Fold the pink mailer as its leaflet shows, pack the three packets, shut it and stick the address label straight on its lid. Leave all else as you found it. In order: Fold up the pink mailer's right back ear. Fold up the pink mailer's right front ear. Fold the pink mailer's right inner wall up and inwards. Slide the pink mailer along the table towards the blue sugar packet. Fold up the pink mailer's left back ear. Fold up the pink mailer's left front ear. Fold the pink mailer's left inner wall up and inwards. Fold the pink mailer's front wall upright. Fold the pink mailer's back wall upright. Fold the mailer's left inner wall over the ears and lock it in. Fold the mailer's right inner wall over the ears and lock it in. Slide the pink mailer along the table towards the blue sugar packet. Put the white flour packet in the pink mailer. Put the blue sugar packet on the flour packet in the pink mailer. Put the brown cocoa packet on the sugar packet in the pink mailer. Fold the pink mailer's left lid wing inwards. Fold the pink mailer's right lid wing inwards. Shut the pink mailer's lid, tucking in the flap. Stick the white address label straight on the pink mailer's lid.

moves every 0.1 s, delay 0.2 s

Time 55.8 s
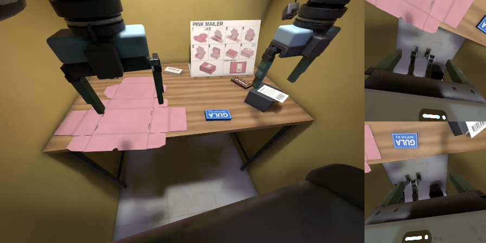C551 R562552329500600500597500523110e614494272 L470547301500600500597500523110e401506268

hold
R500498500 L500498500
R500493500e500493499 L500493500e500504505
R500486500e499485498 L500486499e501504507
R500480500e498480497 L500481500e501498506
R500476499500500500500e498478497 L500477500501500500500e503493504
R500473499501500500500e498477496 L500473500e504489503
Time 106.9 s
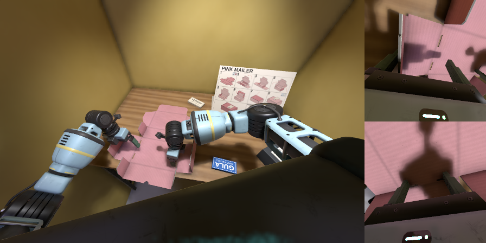C551 R488654320499600500524500597085e563579317 L428646334525597500595476480110e396603259

L519479497505498490500
L522483497504498491500
L525488496502498491500
L527493496500499492500
L527498496498500493500
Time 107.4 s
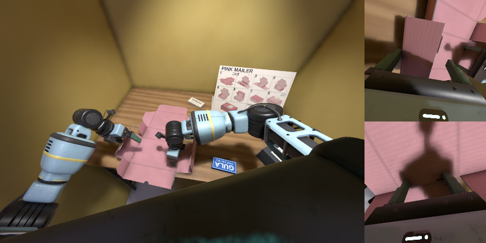C551 R488654320499600500524500597085e563579317 L434635332538592511591464481110e395606254

L527501495498501495500
L523500496499501497500
L509490499504498499500
L496476502509496501500
L494465502509497506500
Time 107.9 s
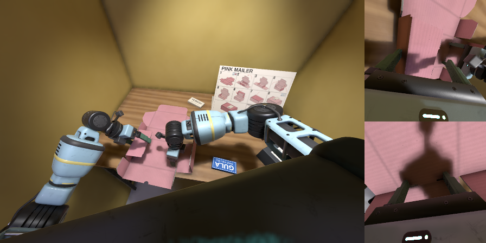C551 R488654320499600500524500597085e563579317 L448632329548587510587454482110e400609254

L499463501506498510500
L502476501503499508500
hold
hold
hold
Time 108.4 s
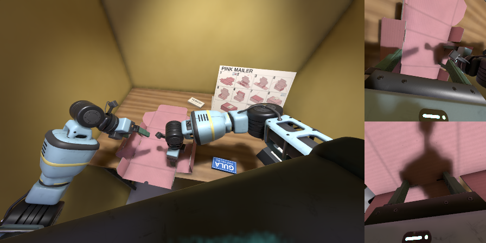C551 R488654320499600500524500597085e563579317 L448617329538589524592466481110e397606256

R495490501506500498500 L502502500505516509495
R486469504513499496500 L504503499511531518489
R479452506517498496500 L504502498514537520500
R481452501516497496504e473471508 L504504497514537520494
R489464488511498498500 L504505498514537521500
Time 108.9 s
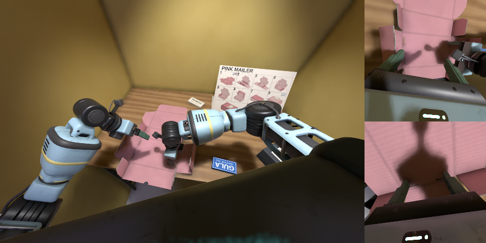C551 R485648320502600510523490597085e559576318 L449617329531592523588481458099e395603257

R499477474504499499506 L505505499514537521495
R508488461498500500500 L506505500514537521500
R513495452495500501505 L506508500513536520497
R515499447494500501500e502509498 L508514499507532517500
R514499451494500500500e499508497 L511521499500526513500
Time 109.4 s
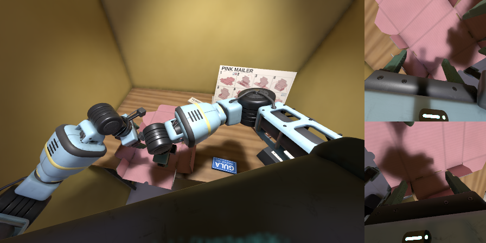C551 R481630311505597525520475595095e552568321 L451619328514593534537527411088e390596260

R509499470496500500500e499506498 L515533499491519508500
R503500490 L517544498483512505500
L519551498479508504500
L518548499480507504500
L513542498485506503500
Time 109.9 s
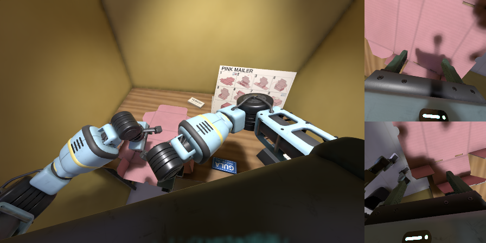C551 R487629291503598517520482596100e552571320 L458634327508597523489524404085e395595266

L508533499491504501500
L504527499
L501521499499500500500
L500519498
R500502502499500500500
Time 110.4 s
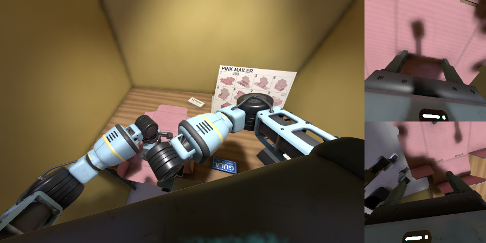C551 R486629292503598517520482596100e552571320 L464654327504600500479500402084e409598271

hold
hold
hold
R499499502
R500508503499500500500
R501525505497500501500
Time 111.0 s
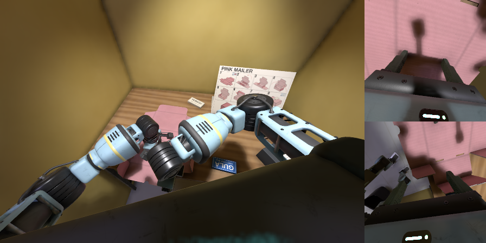C551 R486630292503599517520483596100e552572320 L464654328503600500479501402084e409598272

R502537506495500501500
R502539507494500501500
R501531509496500501500
R502516511498500501500
R502501513
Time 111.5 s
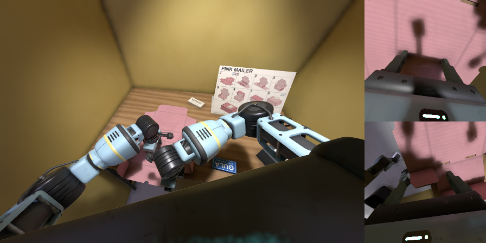C551 R487643293502599510520489597100e556579318 L464654328503600500479501402084e409598272

R502491514
R502486517
R503486520
R504485522501500499484e507484506
R504484523500500500500e508483506
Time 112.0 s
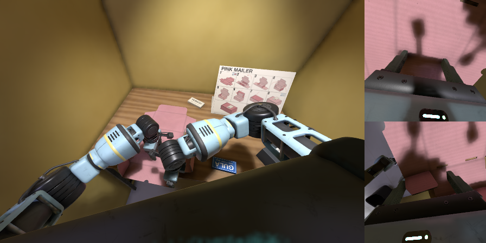C551 R488644298501600507520493598102e560578319 L464654328503600500480501402084e409598273

R504485523499501500461
R504490522498501500500
R505497524498500500473
R505503526499500500500
R505508523499501499478
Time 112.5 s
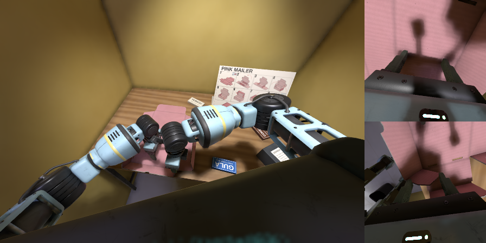C551 R489636305500600503520497598066e565571321 L464654329503600500480501402084e409598272

R503511515
R502510508501500499500
hold
R501508503
hold
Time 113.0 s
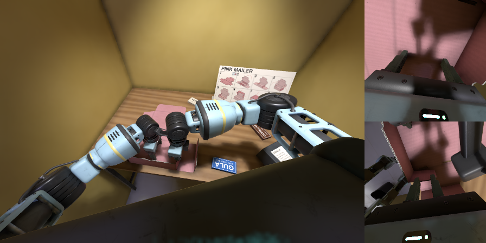C551 R491636313500600499520501598026e568571321 L464654329503600500480501402084e409598272

hold
hold
L499499496500500499504
R500508502 L499478495502499499506
L499459498504499498500
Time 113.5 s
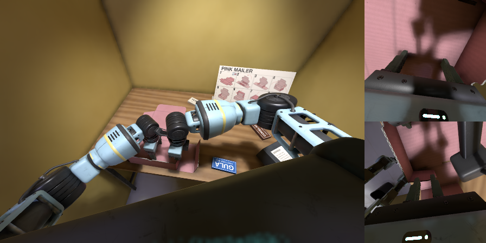C551 R491636313500600499520501598026e568571320 L464653328503600500480501402084e409598272

L499452499505499498510
L498460490504499499500
L497472481504499499506
L496496477499499500500
L496520478494500501500
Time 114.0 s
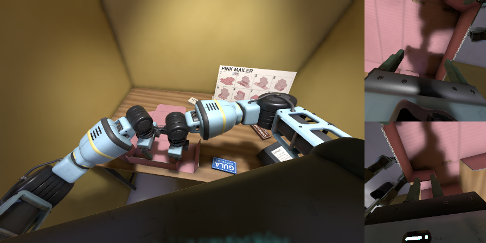C551 R491636313500600499520501598026e568571320 L464633323505600507482508402106e403594272

L498535487491501501500
L499541497490500501500
L500539501492500501500
L500533501495500501500
L500526501497500500500
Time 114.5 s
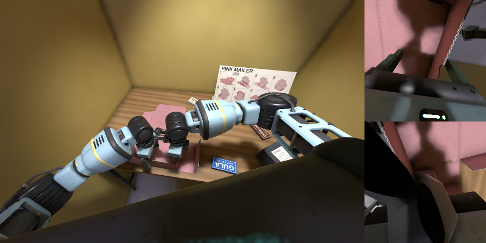C551 R491636313500600499520501598026e568571320 L462646316503600496483496402106e402598267

L500521501499500500493
L499518501
R500506502501500500521 L499517500497500500493
R501497505504499499500 L499516501
R502486510507499499537 L499516499
